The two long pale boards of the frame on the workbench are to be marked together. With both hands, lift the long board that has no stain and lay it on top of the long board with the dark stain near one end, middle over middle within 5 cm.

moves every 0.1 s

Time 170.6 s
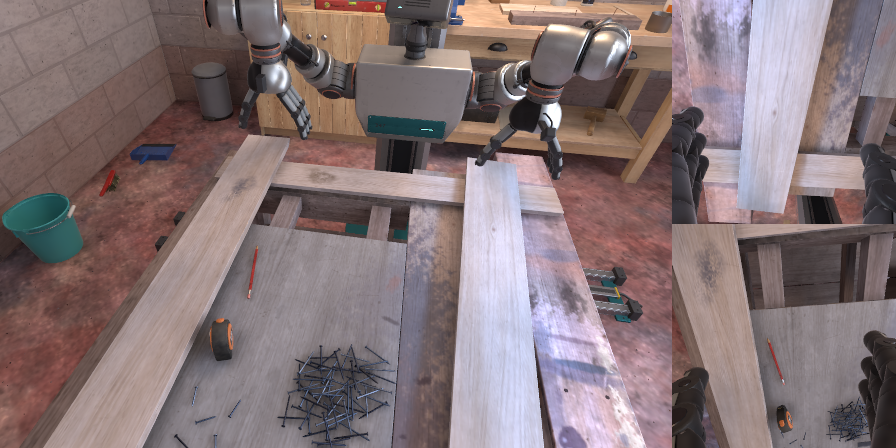C542 R464612456500600500598500482126t500425645i523574647m500574647r477574647e447579534 L596620430500600500402500518126t500576645i523426647m500426647r477426647e648582492

hold
Lt500502499i500498499m500498499r500498499
Lt500510494i500490495m500490495r500490495
Lt500519488i500480489m500480489r500480489
Lt500524482i500476484m500476484r500476484
Lt500520484i500480486m500480486r500480486
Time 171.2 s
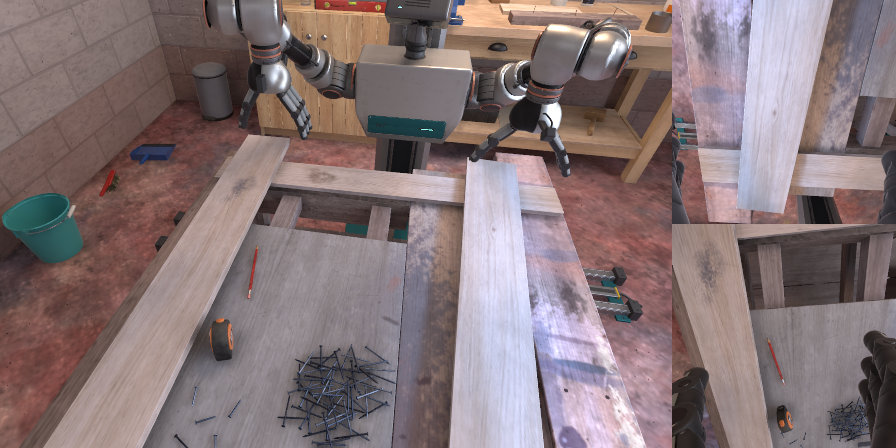C542 R464612456500600500598500482126t500425645i523574647m500574647r477574647e447579534 L596620430500600500402500518126t500593633i523406635m500406635r477406635e648582492

hold
hold
hold
hold
Rt500498499i500503499m500503499r500503499
Rt500490494i500510495m500510495r500510495
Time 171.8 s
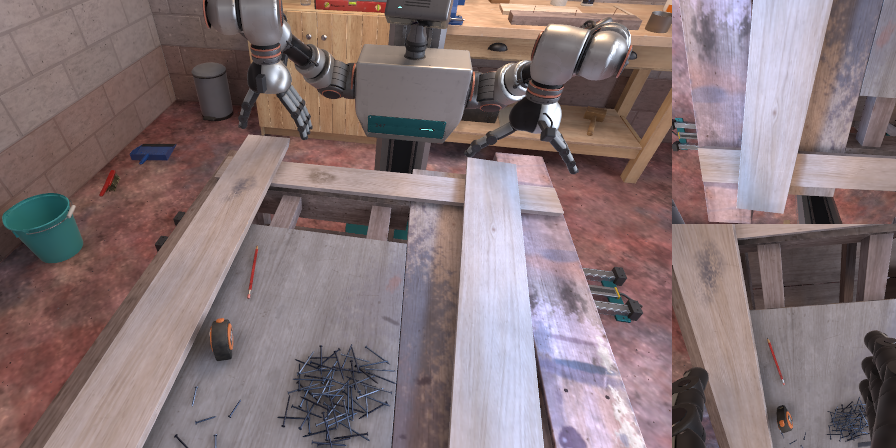C542 R464612456500600500598500482126t500424645i523575646m500575646r477575646e447579534 L596620430500600500402500518126t500603625i523398629m500398629r477398629e648582492

Rt500481487i500520489m500520489r500520489
Rt500476482i500523485m500523485r500523485
Rt500480484i500520486m500520486r500520486
hold
hold
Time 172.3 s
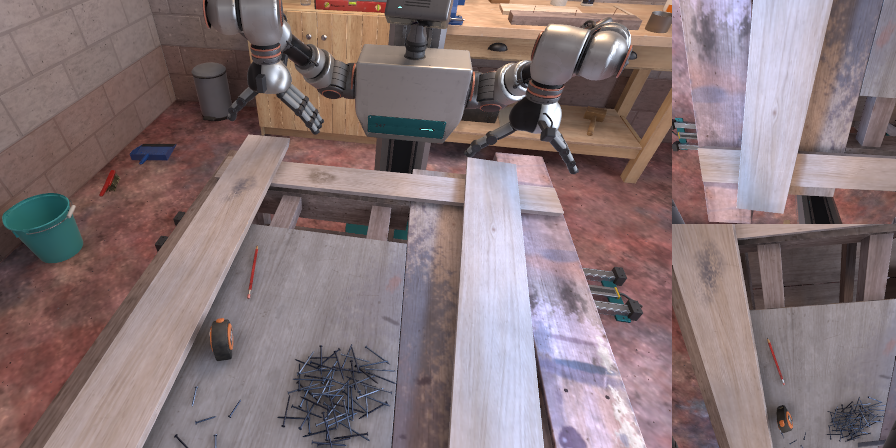C542 R464612456500600500598500482126t500400627i523601630m500601630r477601630e447579534 L596620430500600500402500518126t500603625i523398629m500398629r477398629e648582492

hold
hold
B500503499
B500512498
B500524496
B500535494
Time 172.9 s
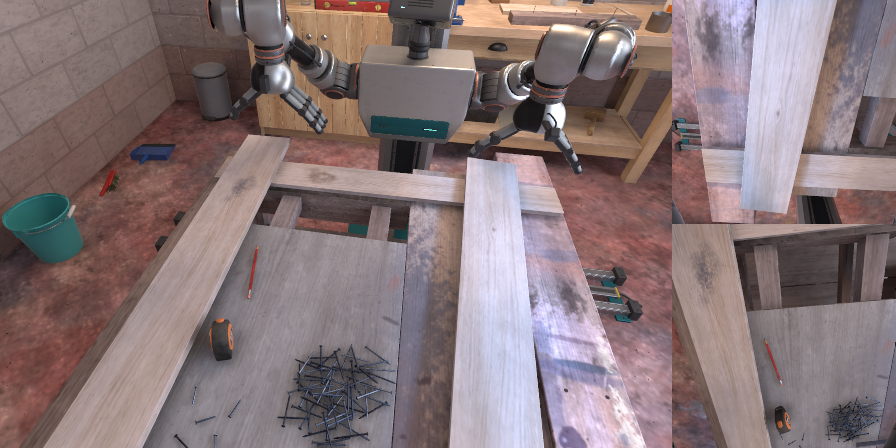C542 R467613456501600500598499481126t500398625i523602629m500602629r477602629e451579534 L599620429500600500402501519126t500603625i523398629m500398629r477398629e652582490

B500545493
B499553492
B499558490
B499562489
B497563490
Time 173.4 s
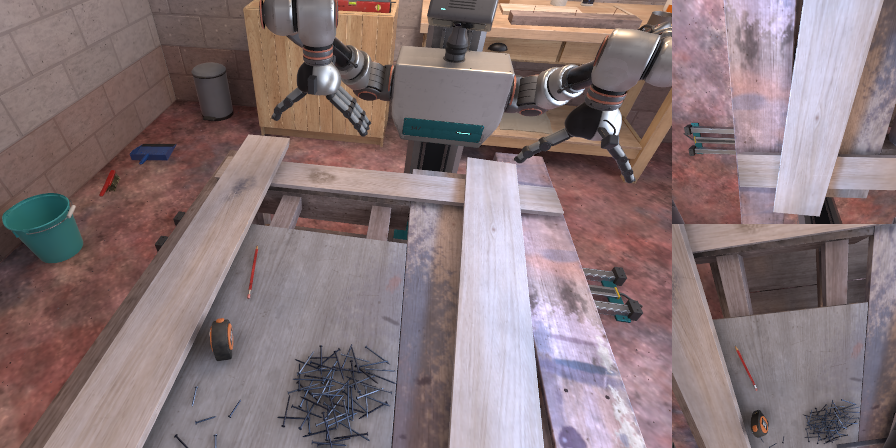C542 R493612454500600500598500478126t500398625i523602629m500602629r477602629e479579533 L623620423500600500402500522126t500603625i523398629m500398629r477398629e678582482

B497562490
B498559490
B497554491
B497547492
B497539493
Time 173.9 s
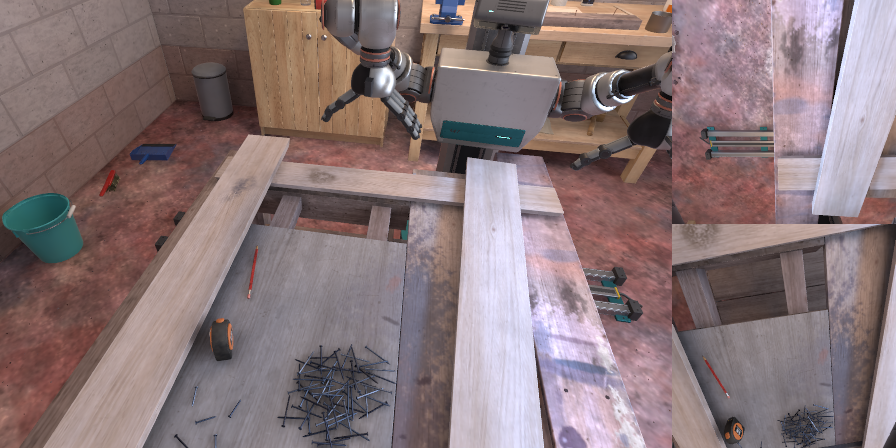C542 R520612452500600500597500474126t500398625i523602629m500602629r477602629e508579531 L649620416500600500403500526126t500603625i523398629m500398629r477398629e706582474

B497528495
B499517497
hold
hold
hold
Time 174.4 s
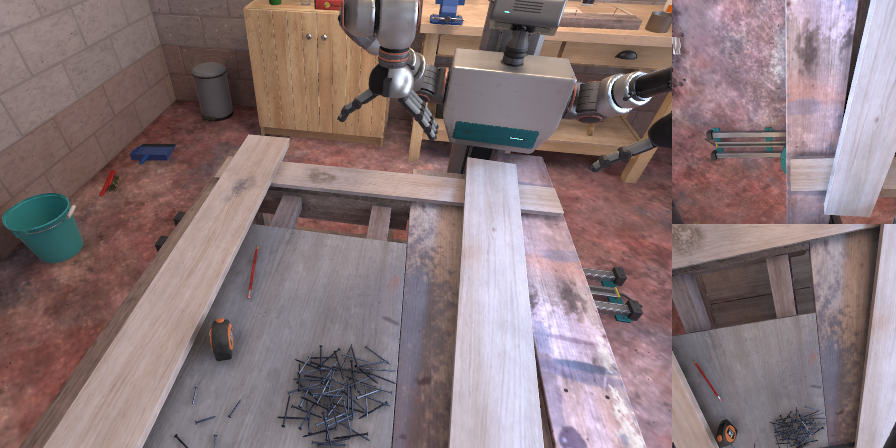C542 R527612452500600500596500473126t500398625i523602629m500602629r477602629e516579531 L655620414500600500404500527126t500603625i523398629m500398629r477398629e713582471

hold
hold
hold
hold
hold
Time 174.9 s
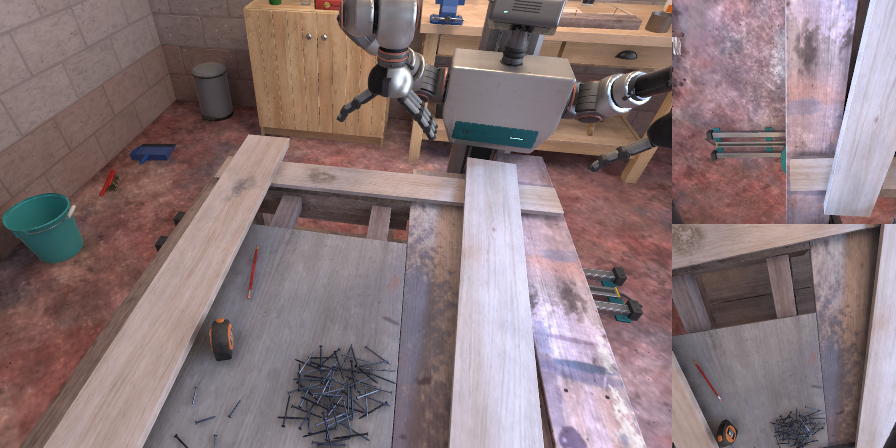C542 R527612452500600500596500473126t500398625i523602629m500602629r477602629e516579531 L655620415500600500404500527126t500603625i523398629m500398629r477398629e713582471

hold
hold
L499501500
L495502500501499502500
L489505501502499504500
L483508502503498506500
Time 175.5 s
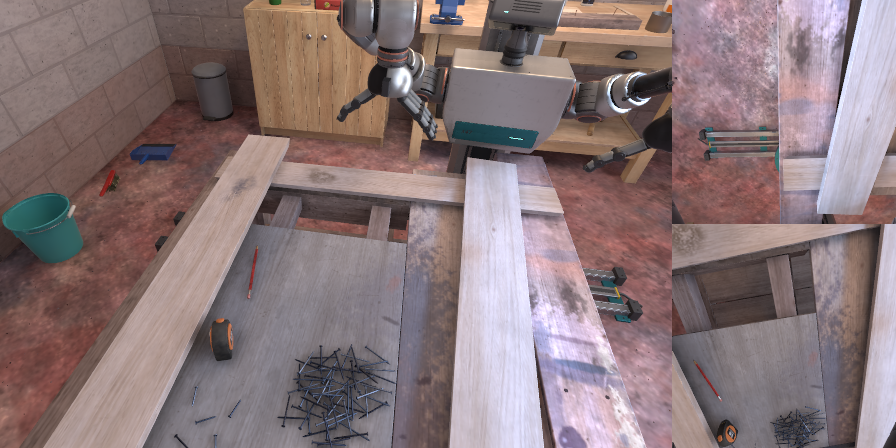C542 R527612452500600500596500473126t500398625i523602629m500602629r477602629e516579531 L652622415496600502403495525126t500603625i523398629m500398629r477398629e713583470

L476511503504496508500
L470514503506495511500
L464515505509493513500
L459515507512491515500
L455514509514490517500
